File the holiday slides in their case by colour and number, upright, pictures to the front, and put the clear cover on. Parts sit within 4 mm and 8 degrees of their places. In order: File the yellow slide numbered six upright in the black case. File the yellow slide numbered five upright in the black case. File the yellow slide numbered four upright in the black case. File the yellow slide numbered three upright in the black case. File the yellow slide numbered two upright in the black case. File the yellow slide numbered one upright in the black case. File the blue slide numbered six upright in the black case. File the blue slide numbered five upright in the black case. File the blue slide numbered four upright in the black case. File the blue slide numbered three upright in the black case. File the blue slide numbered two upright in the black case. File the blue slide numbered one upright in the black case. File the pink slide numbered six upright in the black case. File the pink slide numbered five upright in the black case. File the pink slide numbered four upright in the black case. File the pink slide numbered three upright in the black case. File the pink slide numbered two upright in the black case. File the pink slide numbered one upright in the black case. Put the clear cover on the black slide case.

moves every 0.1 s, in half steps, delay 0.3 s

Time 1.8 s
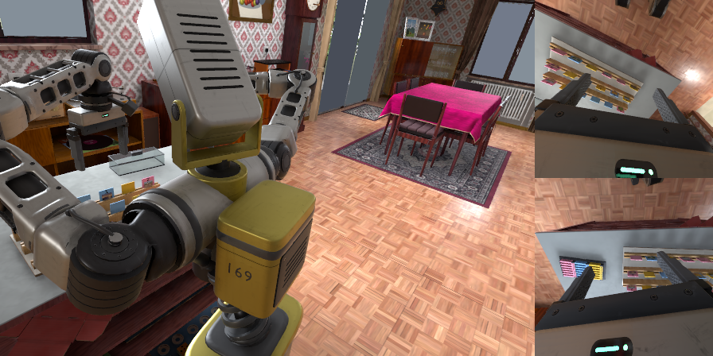C526 R456601498500600500453500411110e528543498 L410586437500600500454500411110e394549369

hold
B500500498
B500500493
B500500486
B500500478
B500500470
R502500500 B500500463
L502500502 B500500457
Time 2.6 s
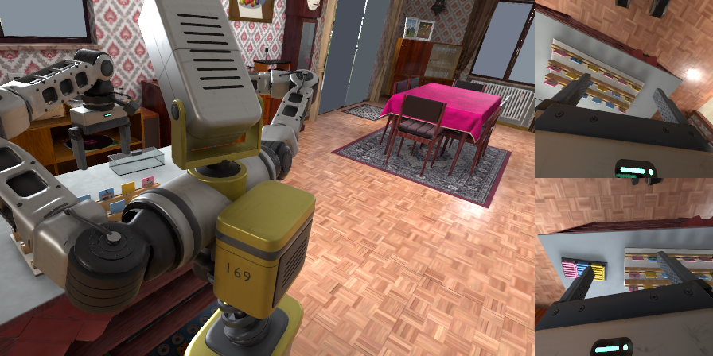C526 R459601499500600500452500412110e531543498 L411586439500600500452500412110e393549371

B500500451
B500500445
R502500502 B500500440
B500500435
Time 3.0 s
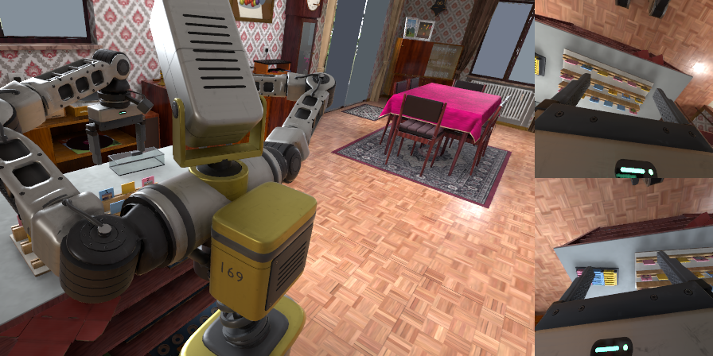C526 R472601502500600500443500418110e543543493 L418586447500600500443500418110e393549382

B500500430
B500500426
B500500423
B500500420
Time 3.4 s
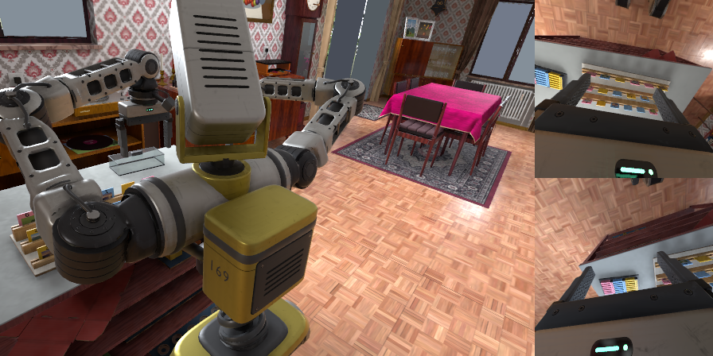C526 R494601504500600500429500430110e563543482 L431586459500600500429500429110e395549399

B500500418
B500500416
B500500415
B500500415
